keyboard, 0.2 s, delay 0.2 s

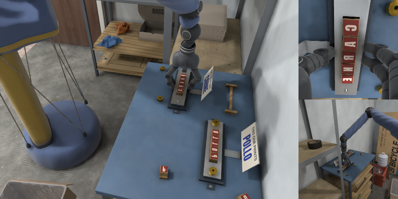R 141 725 836, -4 100 1, -97 -4 23, 51, tips 0 -37 176, 15 37 178, -15 37 178. Base. Camera 761, -1 70 71, 100 1 0

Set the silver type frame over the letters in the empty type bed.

> x15 thumb 0 -6 2 index 0 4 1 middle 0 4 1
